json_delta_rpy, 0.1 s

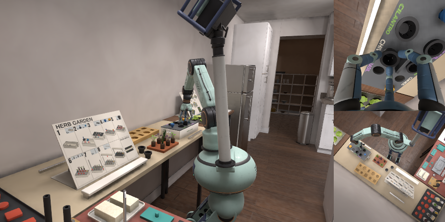R 225 -502 106, 0 0 -100, 96 -28 0, 42, tips 0 -27 146, 26 16 146, -25 15 146. Base. Camera -86 1150 517, 27 -94 -19, -96 -28 3

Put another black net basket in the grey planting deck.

{"arm": {"position": {"x": 0.2, "y": -0.4, "z": -2.2}, "grip": 0.19}}
